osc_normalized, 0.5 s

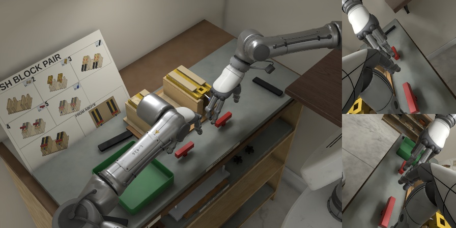R 543 -250 102, 0 0 -100, 7 100 0, 103, tips 9 -10 133, 25 112 135, 7 106 136, -11 43 71. L 547 -70 101, 1 0 -100, -4 100 0, 104, tips 9 10 133, 25 -108 136, 7 -113 135, -10 -44 71. Base. Camera -17 533 1127, 48 -47 -74, -70 -71 -1

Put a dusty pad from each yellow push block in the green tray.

[0.075, 0.015, 0.049, -0.008, -0.028, 0.000, -0.70, 0.005, 0.069, -0.001, 0.000, -0.066, 0.001, -0.001, -0.064, 0.000, 0.000, 0.000, 0.000, 0.062, 0.012, 0.064, 0.002, -0.018, -0.014, -0.74, 0.012, -0.067, 0.007, -0.003, 0.050, 0.005, 0.004, 0.047, 0.002, 0.000, 0.000, 0.000, 0.000, 0.000, 0.000]
